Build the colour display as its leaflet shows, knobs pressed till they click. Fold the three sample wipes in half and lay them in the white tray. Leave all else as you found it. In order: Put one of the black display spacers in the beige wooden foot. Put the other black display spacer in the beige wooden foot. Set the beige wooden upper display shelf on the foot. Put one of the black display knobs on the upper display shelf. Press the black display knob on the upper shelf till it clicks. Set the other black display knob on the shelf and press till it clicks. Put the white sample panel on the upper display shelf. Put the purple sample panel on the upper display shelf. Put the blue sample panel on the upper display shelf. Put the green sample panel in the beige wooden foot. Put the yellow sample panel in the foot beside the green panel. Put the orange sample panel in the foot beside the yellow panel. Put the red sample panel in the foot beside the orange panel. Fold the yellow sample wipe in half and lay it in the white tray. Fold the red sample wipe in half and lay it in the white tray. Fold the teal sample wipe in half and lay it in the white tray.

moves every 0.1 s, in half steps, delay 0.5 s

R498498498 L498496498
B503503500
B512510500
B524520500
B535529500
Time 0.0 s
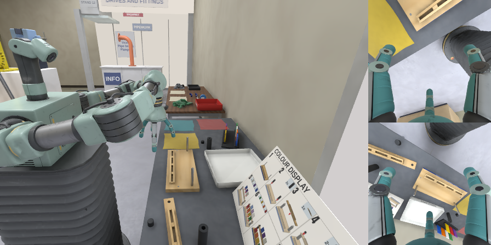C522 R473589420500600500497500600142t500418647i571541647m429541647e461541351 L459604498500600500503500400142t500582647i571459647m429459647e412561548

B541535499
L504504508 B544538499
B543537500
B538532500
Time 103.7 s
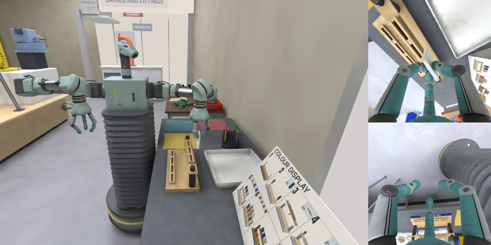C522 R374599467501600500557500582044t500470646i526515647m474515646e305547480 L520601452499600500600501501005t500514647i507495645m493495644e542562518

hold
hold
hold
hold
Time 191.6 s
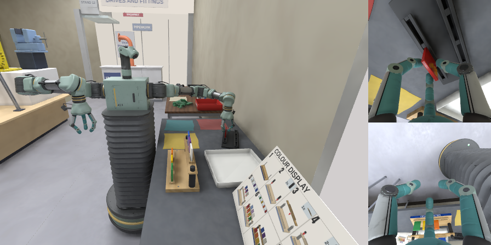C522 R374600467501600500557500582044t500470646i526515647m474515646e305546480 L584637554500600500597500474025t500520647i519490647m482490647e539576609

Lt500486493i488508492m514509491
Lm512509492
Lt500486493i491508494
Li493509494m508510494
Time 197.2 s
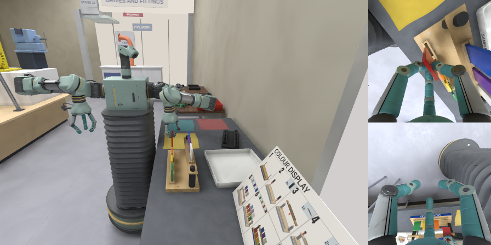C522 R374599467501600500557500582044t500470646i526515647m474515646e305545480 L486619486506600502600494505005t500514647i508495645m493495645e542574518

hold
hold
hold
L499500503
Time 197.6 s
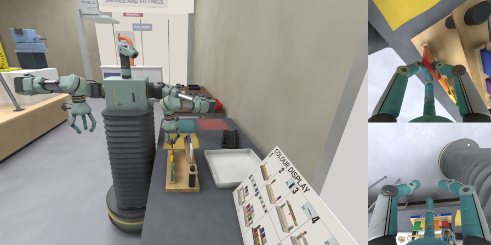C522 R374600466501600500557500582044t500470646i526515647m474515646e305545480 L486629486506600502600494505005t500514647i508495645m493495645e542580520

L499502503
L499504503
L499506503498500501500
L498508501
L498508501
L498508501
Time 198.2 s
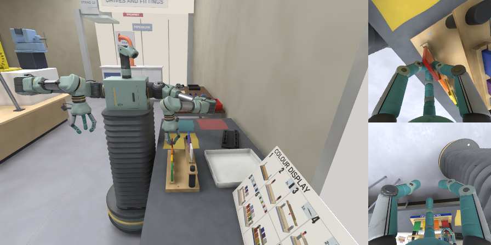C522 R374600467501600500557500582044t500470646i526515647m474515646e305545480 L486629487506600502600494505005t500514647i508495645m493495645e542581521

L499510503
L499510503
L499510503
L499508503
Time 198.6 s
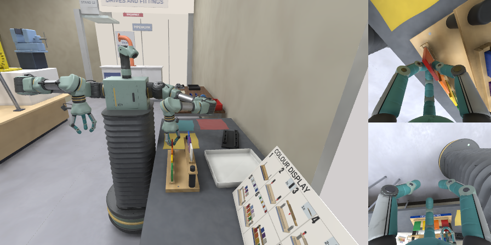C522 R374600467501600500557500582044t500470646i526515647m474515646e305545480 L486631487505600501600494505005t500514647i508495645m493495645e542582521

L499508503
L499508503
L498506501
L498504501
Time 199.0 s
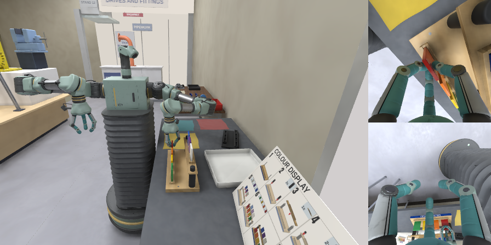C522 R374600467501600500557500582044t500470646i526515647m474515646e305545480 L486633487505600501600495505005t500514647i508495645m493495645e542583522

L498502501
L499502503
hold
L499498503
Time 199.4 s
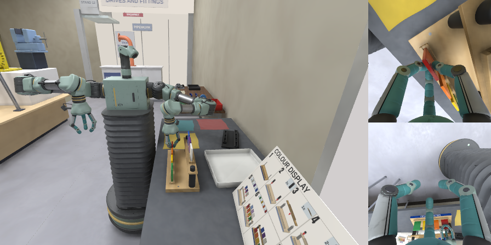C522 R374600467501600500557500582044t500470646i526515647m474515646e305545480 L486634487505600501600495505005t500514647i508495645m493495645e542584522

hold
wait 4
Lt500489495i498505498m503505498
Lt500497499i500502500m500502500
Lt500501500i501500500m499500500
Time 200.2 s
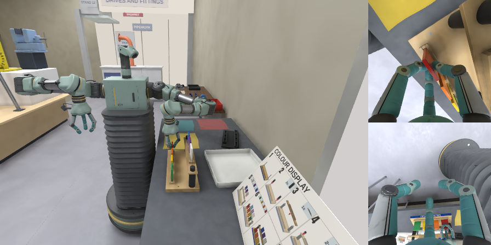C522 R374600467501600500557500582044t500470646i526515647m474515646e305545480 L486635487505600501600495505005t500514647i508495645m493495645e542584522

Lt500502500i502499500m498499500
Lt500503500i504498500m496499500
Lt500505499i506497500m493497500
Lt500508499i509496501m489495501
Lt500505499i508496501
Lt500502500i505497501
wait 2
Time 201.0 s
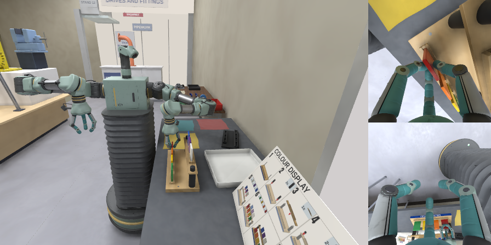C522 R374600467501600500557500582044t500470646i526515647m474515646e305545480 L486635487505600501600495505010t500517647i510494645m492494645e542584522

Lm499500500
hold
hold
L498478501t500506500i506497500m494497500
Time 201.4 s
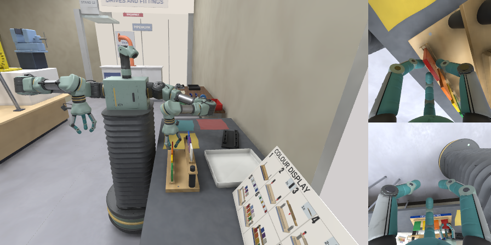C522 R374600467501600500557500582044t500470646i526515647m474515646e305545480 L486635487505600501600495505028t500523646i519489646m481489646e542584522

L498458501t500507500i507496500m493496500
L498428501
L494408501
L477402493501500502500
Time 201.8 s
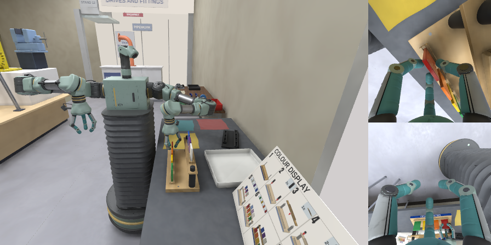C522 R374600467501600500557500582044t500470646i526515647m474515646e305545480 L486635487505600501600495505029t500523647i519489646m481489646e542584522

L456408485
L430428472500500504500
L415448466501500506500e441482408
L411466463499500507500e442484416
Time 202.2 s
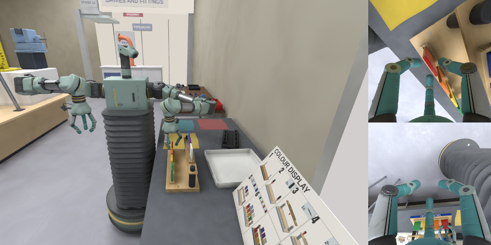C522 R374600467501600500557500582044t500470646i526515647m474515646e305545480 L486630486505600501600495505042t500529647i525486646m475485646e542581521

L417476467
L433480473498500505500
L448486482
L468490488
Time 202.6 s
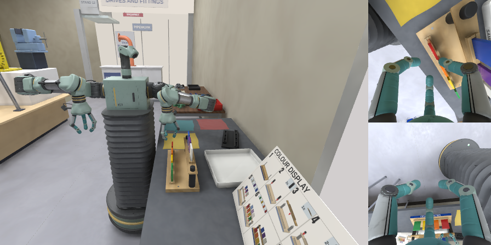C522 R374599467501600500557500582044t500470646i526515647m474515646e305545480 L480616484504600501600496505044t500530647i526485646m474485646e539575513

hold
hold
hold
L499498503
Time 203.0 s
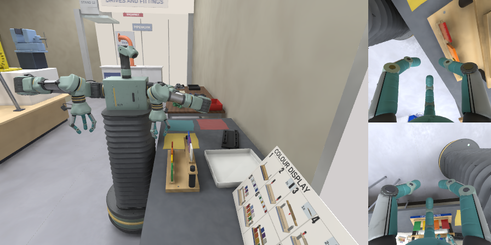C522 R374600466501600500557500582044t500470646i526515647m474515646e305545480 L467611478501600501600499505044t500530647i526485646m474485646e530573501

hold
hold
hold
hold
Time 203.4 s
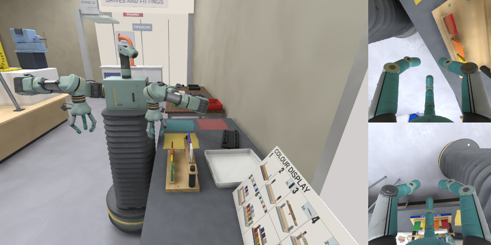C522 R374600467501600500557500582044t500470646i526515647m474515646e305545480 L463610477500600500600500505044t500530647i526485646m474485646e527573497

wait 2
B500496500
B500484500
B500468500
B500456500
L483494501 B500451500
B500456500
B500468500
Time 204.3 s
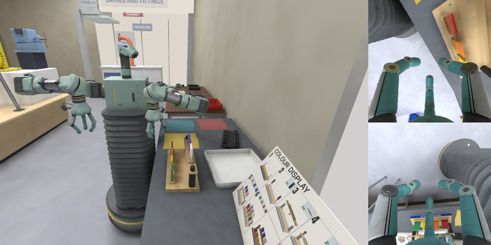C522 R373599466500600500557500582044t500470646i526515647m474515646e302545480 L462611477499600500600501505044t500530647i526485646m474485646e524573497

B500485500
B500498503
B501502509
B502501516
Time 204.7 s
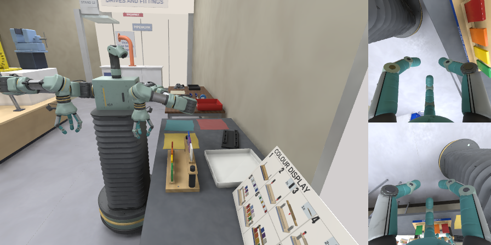C522 R353600465501600500557499582044t500470646i526515647m474515646e287545480 L442610476501600500600499505044t500530647i526485646m474485646e509573496

B502498523
B503497529
B504496535
B504496542
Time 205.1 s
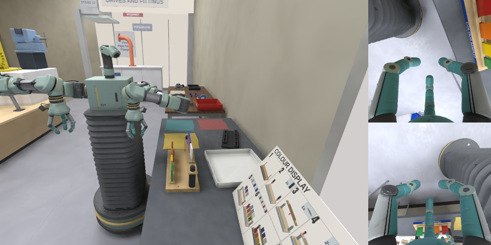C522 R351599465500600500556500583044t500470646i526515647m474515646e281545477 L440611476500600500600500506044t500530647i526485646m474485646e503573499

B504496548
B505496554
B506496559
B507495564
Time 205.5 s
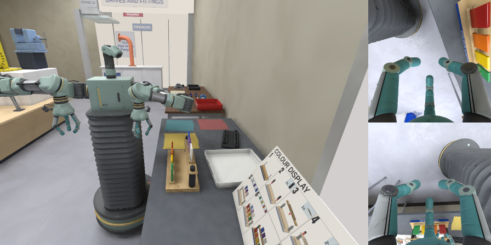C522 R356600461501600500549500587044t500470646i526515647m474515646e287545469 L445610480500600500599500514044t500530647i526485646m474485646e506573506

B507495568
B507495572
B508494575
B508494578
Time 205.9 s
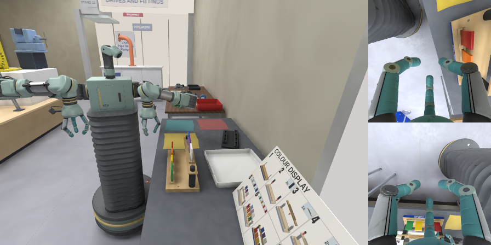C522 R371600457501600500537500593044t500470646i526515647m474515646e297545457 L455611487500600500596500528044t500530647i526485646m474485646e511573519

B508494581
B509494583
B509494585
B509494586
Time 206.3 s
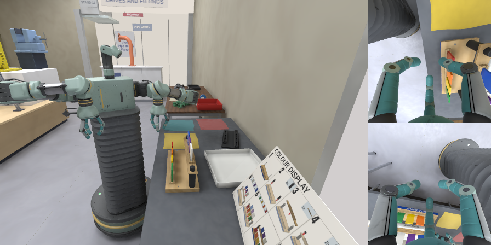C522 R394600454501600500514500599044t500470646i526515647m474515646e326545435 L470611503500600500587500549044t500530647i526485646m474485646e517573550

B509494586
B509493585
B508494584
B508494583
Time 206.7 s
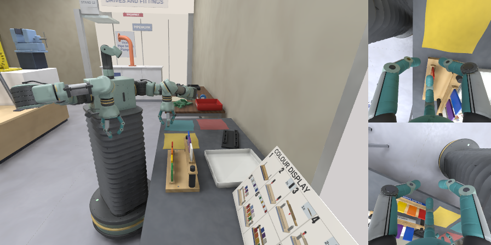C522 R416599456501600500493500600044t500470646i526515647m474515646e350545424 L479610520500600500574500567044t500530647i526485646m474485646e516573573

B508494581
B508494579
B508494576
B508495572
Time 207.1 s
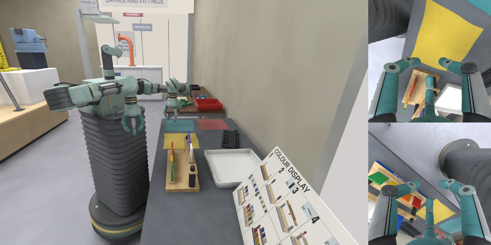C522 R441600465500600500467500595044t500470646i526515647m474515646e385545417 L486611543500600500555500584044t500530647i526485646m474485646e508573603

B507495568
B506495564
B506495559
B505496554
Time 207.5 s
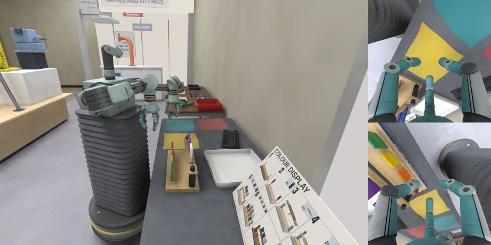C522 R462600478500600501446500584044t500470646i526515647m474515646e419545419 L486610565500600500533500594044t500530647i526485646m474485646e493573629

B505497548
B504497542
L497498499 B504497536
B503497530
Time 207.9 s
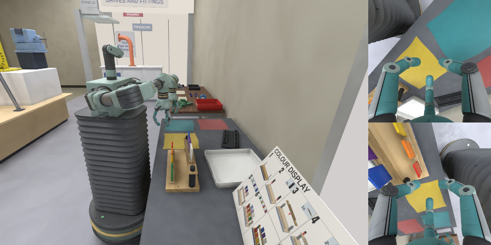C522 R476600493500600501430500571044t500470646i526515647m474515646e447545426 L483611583500600500514500599044t500530647i526485646m474485646e476573647

B502498523
B501499516
B501499509
B503500503
